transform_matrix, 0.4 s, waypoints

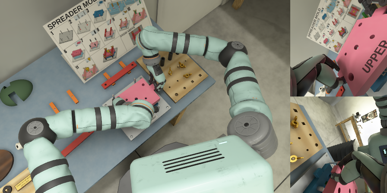R 390 -175 97, -2 35 -94, -100 -9 -1, 9, tips 12 26 104, 12 56 105, 6 38 53. L 374 -3 98, -1 27 -96, -100 -8 -1, 9, tips 13 -23 105, 13 -53 106, 6 -37 53. Base. Camera 107 45 959, 29 -18 -94, -55 -84 0
right matrix: 0.086 -0.996 -0.024 0.390 -0.934 -0.089 0.346 -0.175 -0.347 -0.008 -0.938 0.097; gripper: 0.009; thumb: 0.012 0.026 0.104; index: 0.012 0.056 0.105; middle: 0.006 0.038 0.053
left matrix: 0.081 -0.997 -0.013 0.374 -0.960 -0.082 0.268 -0.003 -0.268 -0.010 -0.963 0.098; gripper: 0.009; thumb: 0.013 -0.023 0.105; index: 0.013 -0.053 0.106; middle: 0.006 -0.037 0.053
base: 0.000 0.000 0.000

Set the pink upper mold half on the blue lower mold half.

right matrix: 0.101 -0.995 -0.023 0.391 -0.935 -0.103 0.341 -0.174 -0.341 -0.013 -0.940 0.084; gripper: 0.000; thumb: 0.015 0.054 0.092; index: 0.018 0.028 0.092; middle: 0.006 0.038 0.052
left matrix: 0.089 -0.996 -0.020 0.372 -0.960 -0.091 0.266 -0.003 -0.267 -0.005 -0.964 0.086; gripper: 0.000; thumb: 0.016 -0.054 0.092; index: 0.019 -0.022 0.090
